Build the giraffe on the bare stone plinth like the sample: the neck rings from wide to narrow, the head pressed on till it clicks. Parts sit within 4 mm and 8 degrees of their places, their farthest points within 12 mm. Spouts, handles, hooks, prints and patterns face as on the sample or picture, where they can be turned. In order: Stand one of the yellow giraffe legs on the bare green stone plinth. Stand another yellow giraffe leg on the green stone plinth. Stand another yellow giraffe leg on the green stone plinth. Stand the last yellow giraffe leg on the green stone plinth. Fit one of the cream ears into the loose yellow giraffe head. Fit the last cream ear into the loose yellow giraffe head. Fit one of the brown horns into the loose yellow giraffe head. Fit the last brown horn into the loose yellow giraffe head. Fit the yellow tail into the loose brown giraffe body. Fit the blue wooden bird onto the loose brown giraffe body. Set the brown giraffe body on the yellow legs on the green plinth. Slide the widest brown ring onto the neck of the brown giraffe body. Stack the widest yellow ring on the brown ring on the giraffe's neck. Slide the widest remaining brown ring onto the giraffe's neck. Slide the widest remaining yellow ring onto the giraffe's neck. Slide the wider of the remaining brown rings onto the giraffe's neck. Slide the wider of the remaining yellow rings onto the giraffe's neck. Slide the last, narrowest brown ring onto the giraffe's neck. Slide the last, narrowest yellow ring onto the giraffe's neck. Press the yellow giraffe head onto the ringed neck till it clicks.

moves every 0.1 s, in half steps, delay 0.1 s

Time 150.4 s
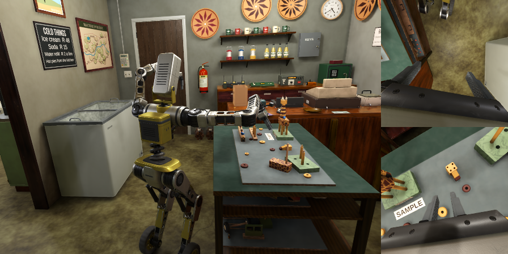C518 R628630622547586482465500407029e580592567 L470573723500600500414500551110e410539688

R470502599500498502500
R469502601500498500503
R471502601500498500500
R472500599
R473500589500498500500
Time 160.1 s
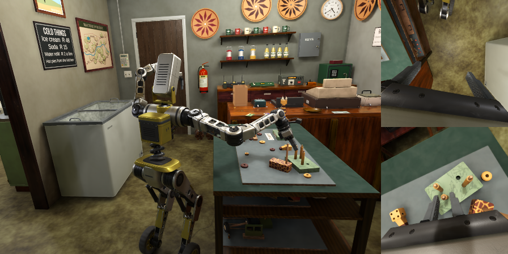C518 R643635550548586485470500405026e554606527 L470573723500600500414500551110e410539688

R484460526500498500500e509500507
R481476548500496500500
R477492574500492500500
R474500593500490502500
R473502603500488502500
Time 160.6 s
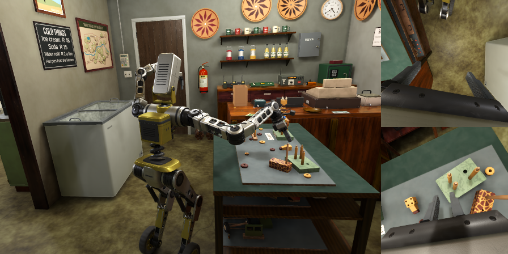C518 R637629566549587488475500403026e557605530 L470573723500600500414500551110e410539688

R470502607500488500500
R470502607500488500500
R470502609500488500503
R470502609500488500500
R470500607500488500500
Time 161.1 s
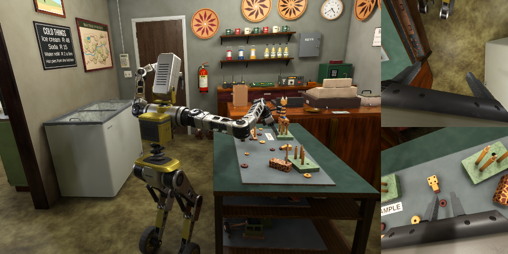C518 R629630595550586493486500401029e566600539 L470573723500600500414500551110e410539688

R470502607500488500500
R470502609502488500500
R470502607502488502500
R470500607500488502503
R470500607500488500500e529476579
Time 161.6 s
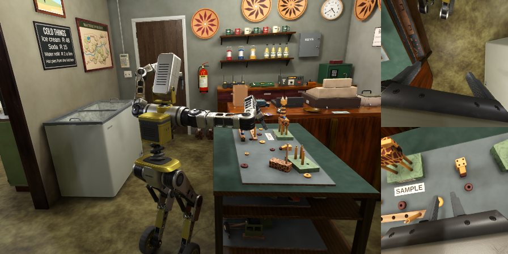C518 R621630625550587498497500400032e577595557 L470573723500600500414500551110e410539688

R473502605500488500500e523474578
R474500597502490500500
R478500584502492500500
R484500558500494500500
R489500533500496500500
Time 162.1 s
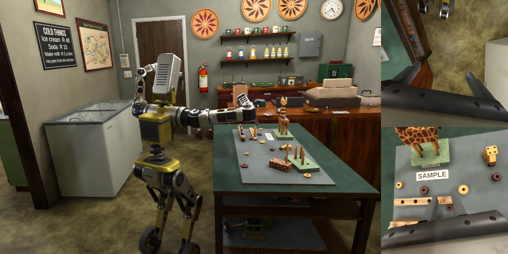C518 R614630649550587502506499400032e581590576 L470573723500600500414500551110e410540688

R496500516
R499500506
hold
R500500500
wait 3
R500512500
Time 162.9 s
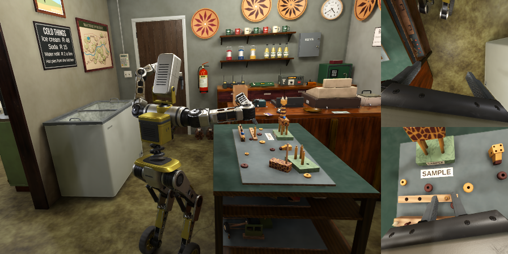C518 R613630651550587503506500400032e581590578 L470573723500600500414500551110e410540688

R500526498500498500500
R500544498
R500552498
R498544500
R498530500
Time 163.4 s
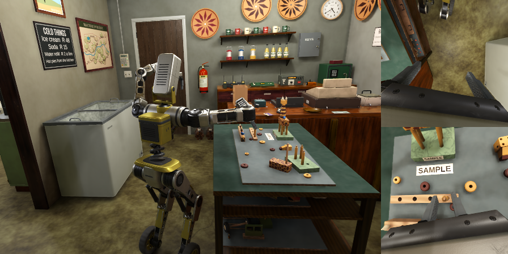C518 R613641651550587503507500400032e581593577 L470573723500600500414500551110e410540688

R500516500
hold
R500500500
R500498500500500500468
hold
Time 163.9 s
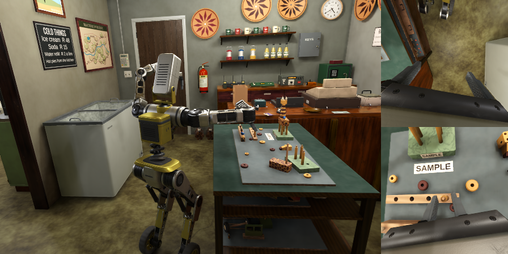C518 R613643651550587503507500400014e581593577 L470573723500600500414500551110e410540688

R500500500
hold
R500498500
R500490500
R500480500
R500470500
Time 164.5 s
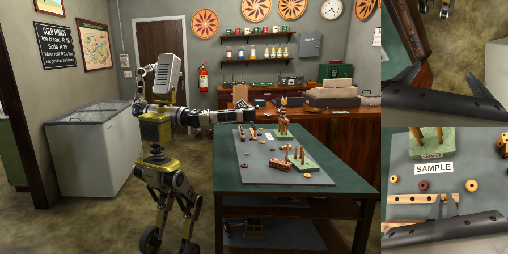C518 R613641651550587504507500400012e581593577 L470573723500600500414500551110e410540688

R500464500
R500458500
R501454494
R508458473
R517466450
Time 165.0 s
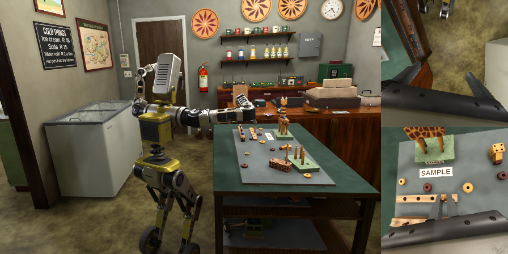C518 R614629648550587504507500400012e581591575 L470573723500600500414500551110e410540688

R525470423500498500500
R530472407
R531474399500498500500
R531478397
R533476398500498500500
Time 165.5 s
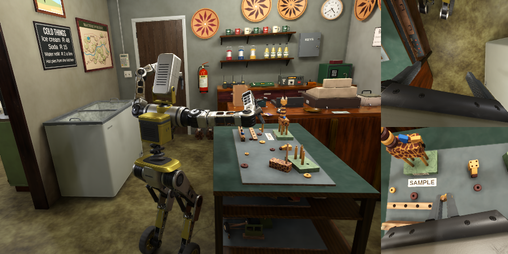C518 R622622623550587505509500400012e576595554 L470573723500600500414500551110e410540688

R533476398500496500500
R531476397
R531476397498498500500
R533476398e471526463
R533478398
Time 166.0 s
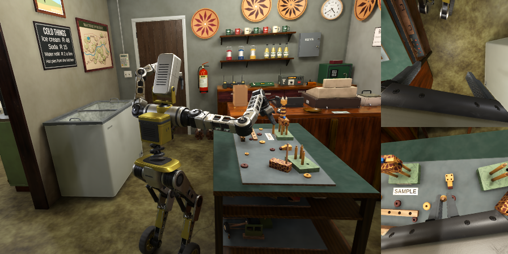C518 R631615595549587506512500401012e567601540 L470573723500600500414500551110e410539688

R533478398500498498500
R533476398
R533476398500498500500
R531476397498498500500
R531478397498498500500e500504500
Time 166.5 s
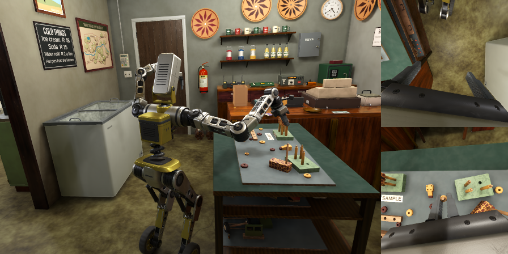C518 R640609567549587507514500401012e562604534 L470573723500600500414500551110e410539688

R533482398498498500500
R532498402
R529522409498496498500
R522556432
R514584456500498500500e475530480
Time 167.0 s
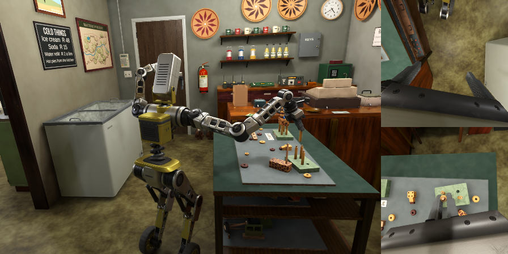C518 R647613542549587508517500401012e560605533 L470573723500600500414500551110e410539688

R507592479500498500500
R503584494
R500558500500498500500
R500532502
R500514502
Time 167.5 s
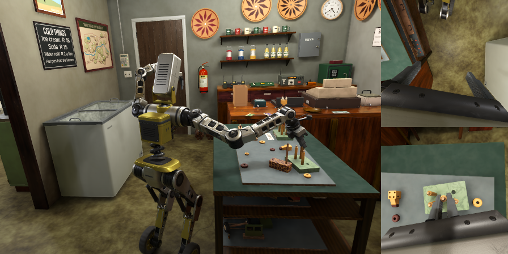C518 R648631539549587509518500402012e555611529 L470573723500600500414500551110e410539688

R500508502
hold
hold
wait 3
R507502491
R515504482
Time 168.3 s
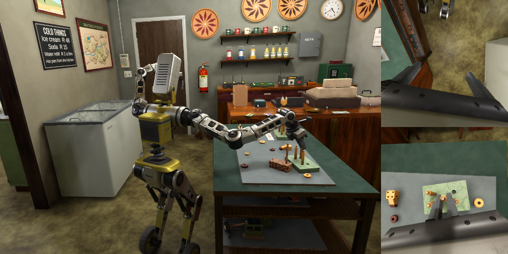C518 R648632539549587509518500402012e555611529 L470573723500600500414500551110e410539688

R524508473
R527512469
R517516480
R507516493e503506505
R502514498e498510502
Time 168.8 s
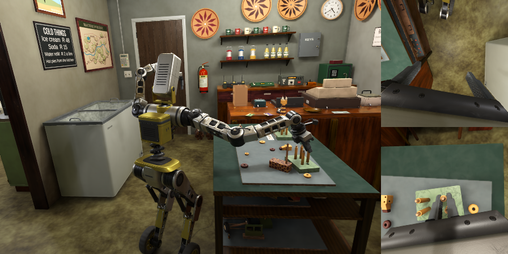C518 R654636533549587509518500402012e558610531 L470573723500600500414500551110e410539688

R500516498e496508499
R498516500
R500518500
R500522498
R501524496
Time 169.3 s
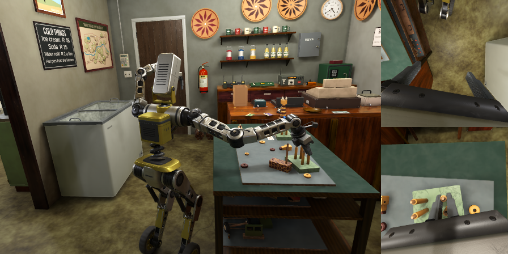C518 R654639533549586509518500402012e557611531 L470573723500600500414500551110e410539688

R501524494500502502500
R501522492499502504500
R501524492
hold
R501524492
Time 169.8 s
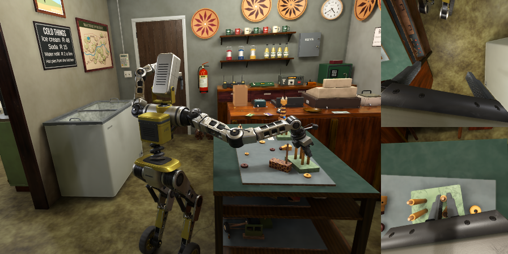C518 R654641533549586509518500402012e557611531 L469574723500600500414500551110e410539688

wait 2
R501516494
R500508498498500502500
R500504500
R500500500500500500500
R500498500
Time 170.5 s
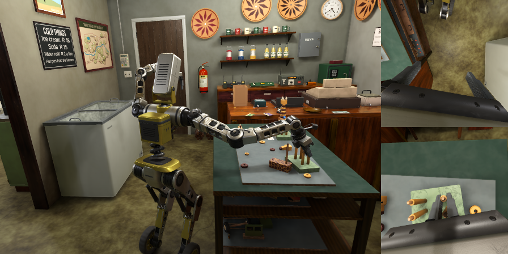C518 R654641533549587509518500402012e557611530 L470573723500600500414500551110e410539688

R500498500500500500514
hold
hold
hold
R500498502
R496488499
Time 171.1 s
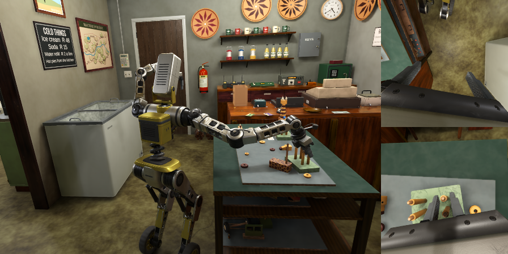C518 R654640533549587509518500402026e557611530 L470573723500600500414500551110e410539688

R492476499
R488460498e502498500
R486448502
R482452524500498500500
R479466547500496500500
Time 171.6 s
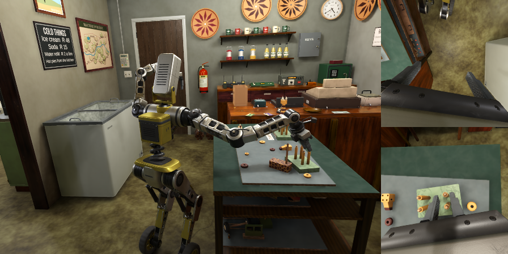C518 R650630535549586509519500402026e557610530 L470573723500600500414500551110e410539688

R475474573500492500500
R470478593500490500500e498506500
R467484602500490500500e503508505
R467492606500490502500
R466500608502490502500
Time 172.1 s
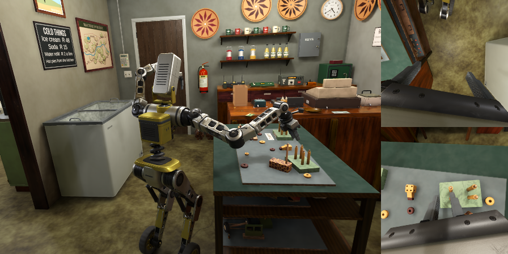C518 R642624560549586513527499404026e556611530 L470573723500600500414500551110e410539688

R467506606502490500500
R467510606500488500500e511500510
R467512606500488500500
R467514606502490500500
R467514606502490500503
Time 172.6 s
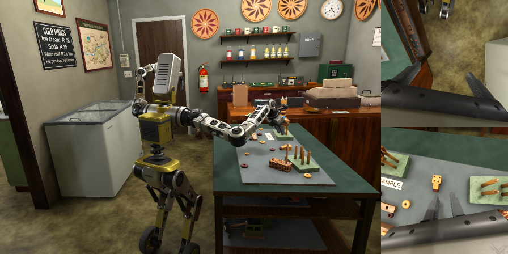C518 R633627589547586518536500407026e560609533 L470573723500600500414500551110e410539688

R467514606500488502500
R467514606500488502500
R467514606500490500500
R465514604500490500500
R465514604502490500500
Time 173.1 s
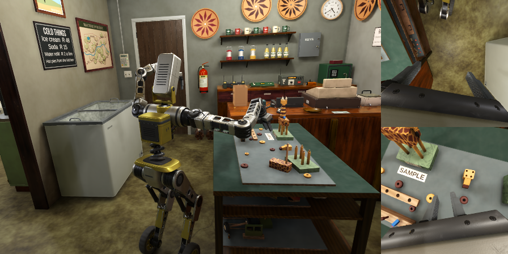C518 R623631618545587522545499411029e569601543 L470573723500600500414500551110e410539688

R467514606502490500500
R467512606500490500500
R467514606500490500500
R467514604500488500500e527468579
R467514604502488500500e522464584
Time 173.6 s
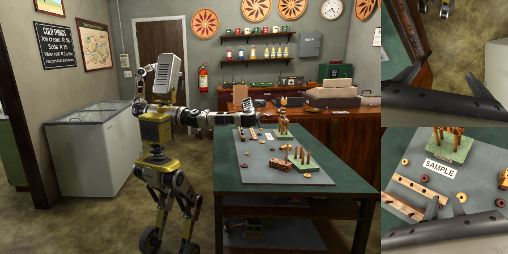C518 R614635647542587526554499416029e578592562 L470573723500600500414500551110e410539688

R467510606502490500500
R467512606500490500503
R467514606500490500500
R467514604502490500500
R465514604502488500500
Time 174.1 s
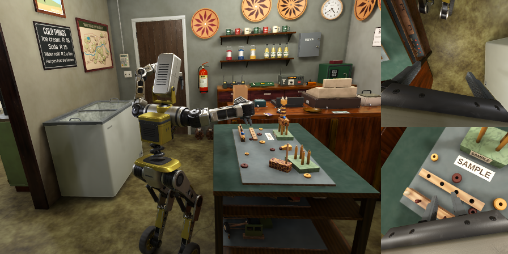C518 R605639677539587530561500421032e581586588 L470573723500600500414500551110e410539688

R467514604500490498500
R470512597500490498500
R472510583502492500500
R482506556502494500500e485500550
R489504531e489498531
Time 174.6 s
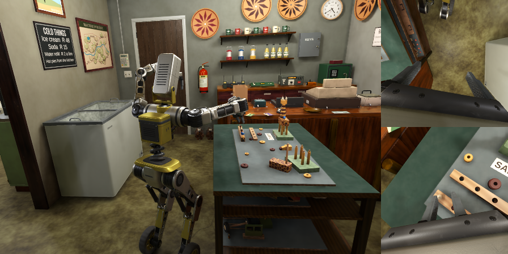C518 R597642700537587534567500426032e577586610 L470573723500600500414500551110e410539688

R496502514500498500500e494496513
R499500506500498500503
hold
R500500500
hold
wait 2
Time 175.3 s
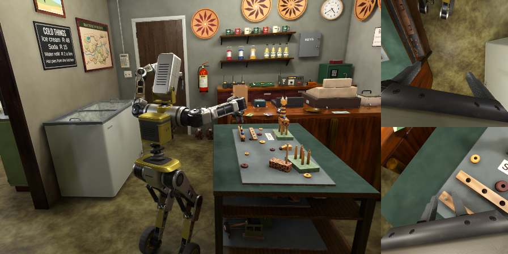C518 R596642702537587534568500427035e576586612 L470573723500600500414500551110e410539688

R500508500
R500518500
R500530498
R500536500
R500532500
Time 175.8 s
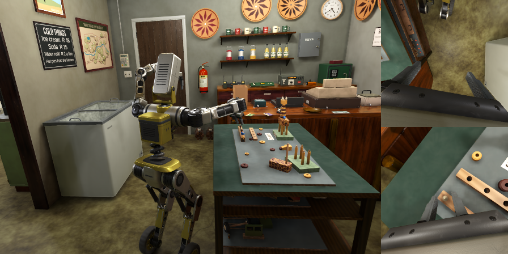C518 R596648702537587534568500427035e576588612 L470573723500600500414500551110e410539688

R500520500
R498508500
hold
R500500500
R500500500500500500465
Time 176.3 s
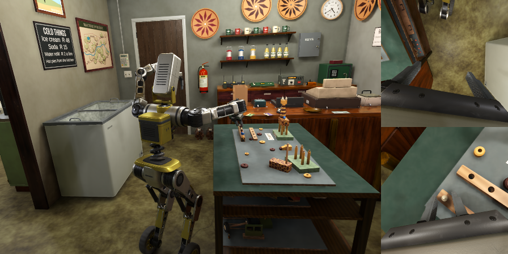C518 R596650702537587534568500427035e576590613 L470573723500600500414500551110e410539688

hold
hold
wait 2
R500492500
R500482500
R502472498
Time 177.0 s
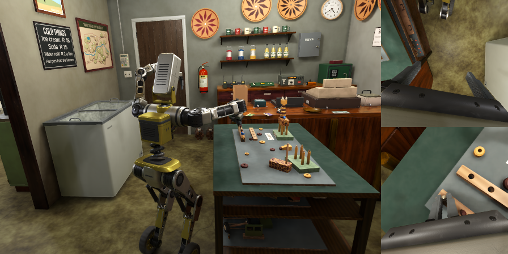C518 R596649702537587534568500427012e576589612 L470573723500600500414500551110e410539688

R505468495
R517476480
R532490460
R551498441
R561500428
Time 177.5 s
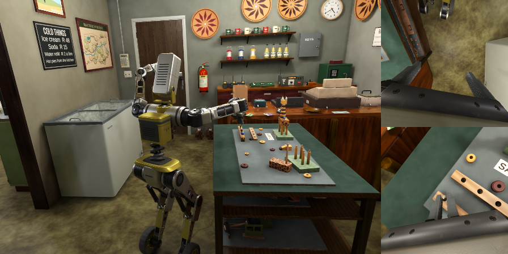C518 R601644696537587534568500427012e579588604 L470573723500600500414500551110e410539688

R564500420500498500500
R563502416
R561502414e507502426
R559502414500498500500
R557502413
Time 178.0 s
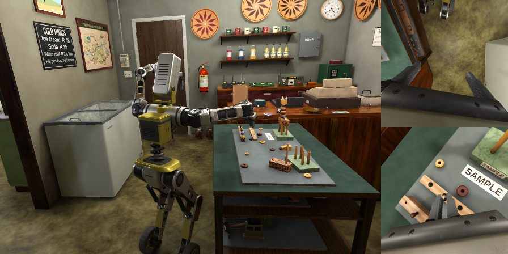C518 R619644673536586535569500428012e582590582 L470573723500600500414500551110e410539688

R553502411
R552502408
R550502408500498500500
R548502408
R546502406
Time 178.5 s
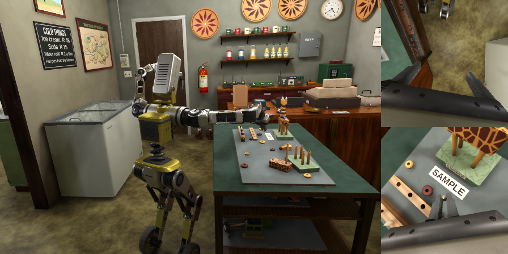C518 R633644648536586535570500429012e579594564 L470573723500600500414500551110e410539688

R542502403498498500500
R540502403
R536502402
R534502404500500500500
R531502412500498500500
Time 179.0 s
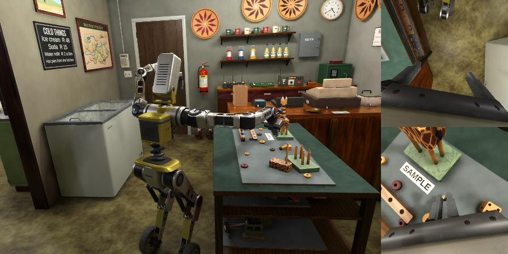C518 R644645622535587535571500430012e573598550 L470573723500600500414500551110e410539688

R525500425
R517500450
R510502473
R504500486
R503500492
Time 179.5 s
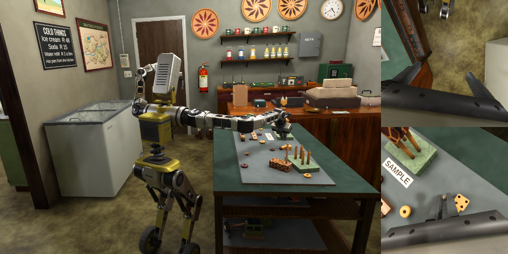C518 R649645607535587536572500430012e571599545 L470573723500600500414500551110e410539688

hold
hold
hold
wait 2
R505502495
R512504488
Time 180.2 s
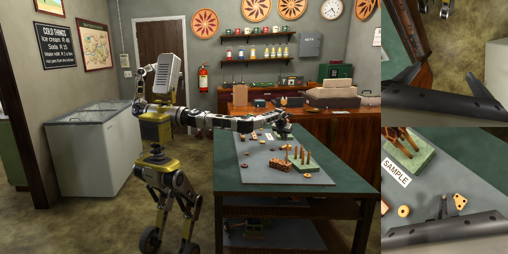C518 R649645606535587536572500430012e571599545 L470573723500600500414500551110e410539688

R522508477
R526510473
R519512481
R510514489
R505514497
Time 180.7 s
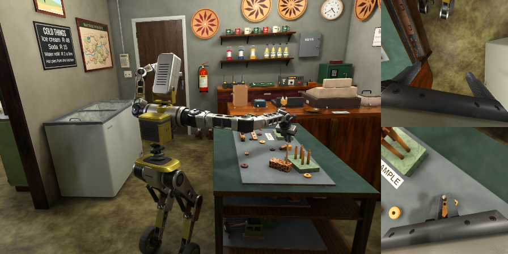C518 R654648601535587536572500430012e572598547 L470573723500600500414500551110e410539688

R502514500
R500514500
R500514498
R500516498500500502500
R500518498
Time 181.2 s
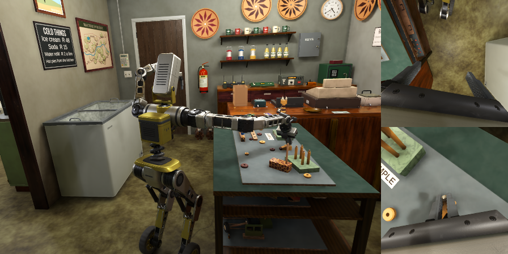C518 R655651601535586536572500430012e572598547 L470573723500600500414500551110e410539688

R500514498
R501514496498500502500
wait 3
R501516496
R501518496
hold
hold
R500510498
R500502500498500502500
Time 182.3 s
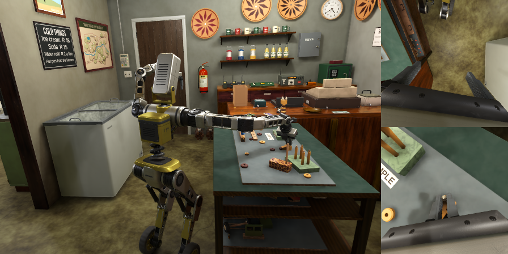C518 R655651601535586536572500430012e572598547 L469573723500600500414500551110e410539688

R500500500
R500500500500500500514
hold
hold
hold
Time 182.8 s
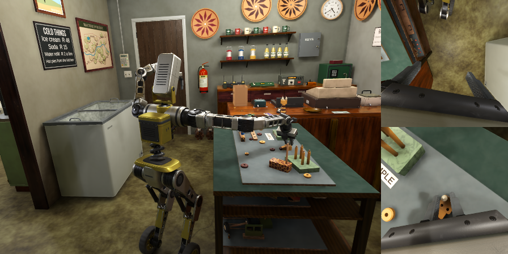C518 R655651601535587536572500430026e572598547 L470573723500600500414500551110e410539688

R498498500
R496490497
R495478495
R489466494
R482462499
R473472518e491508491
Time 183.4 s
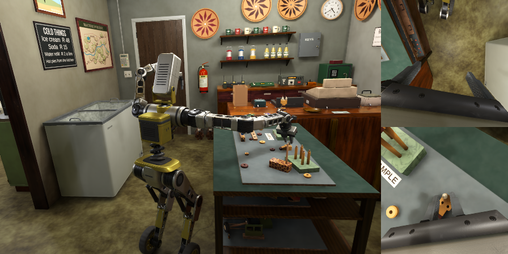C518 R653646600535587536572500430026e570599544 L470573723500600500414500551110e410539688

R463488543e495508495
R450498564e498502500
R443498575e500498502
R438498580500498500500e505498509
R438500582
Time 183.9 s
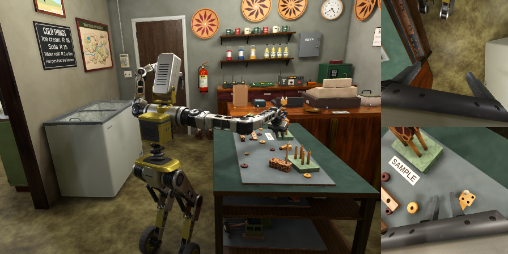C518 R640643615535587536572500430026e570599544 L470573723500600500414500551110e410539688

R438500582
R437498584502498500503
R438498582
R438500582
R438500582
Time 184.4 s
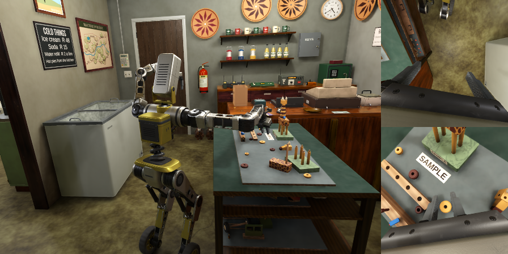C518 R623643637535586537573500431029e575597553 L470573723500600500414500551110e410539688

R436500582
R436498582500498502500e519478561
R438498582500498502503
R438496582
R438500578
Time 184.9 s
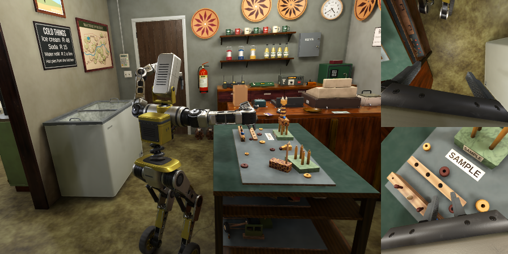C518 R606642660534587537573500432032e580592570 L470573723500600500414500551110e410539688

R445500571500498500500
R455498560
R470498540
R483500522
R492500511
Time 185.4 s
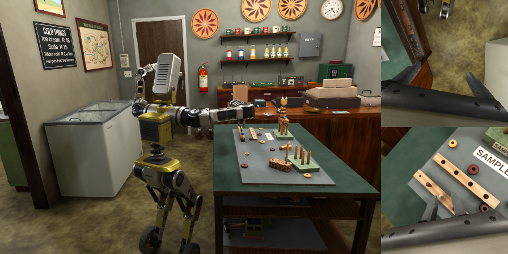C518 R593642676534587537574500433032e582590584 L470573723500600500414500551110e410539688

R495500505
hold
R500500500
hold
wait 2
R500508500
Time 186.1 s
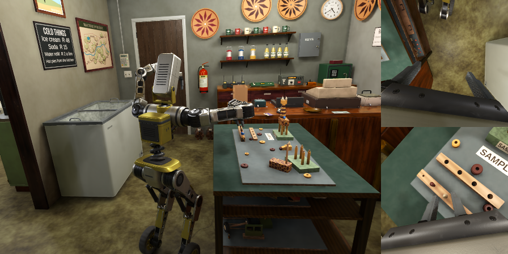C518 R593642677534587537574500433032e582590585 L470573723500600500414500551110e410539688

R500518500
R500530500
R500536500e500502502
R500530500
R500518500
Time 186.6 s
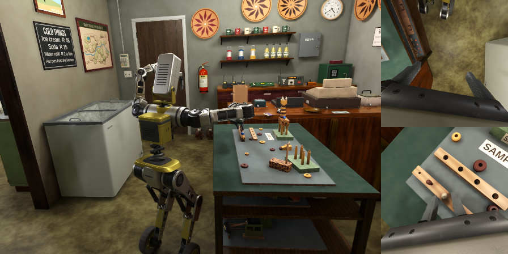C518 R593649677534587537574500433032e582591585 L470573723500600500414500551110e410540688

hold
R500504500
hold
R500500500500500500468
hold
hold
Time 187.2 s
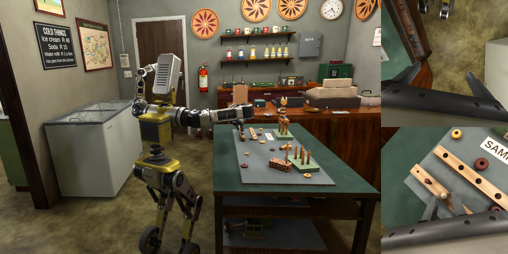C518 R593650677534587537574500433012e582591585 L470573723500600500414500551110e410540688

hold
R500496500
R500486500
R500476500
R502468498
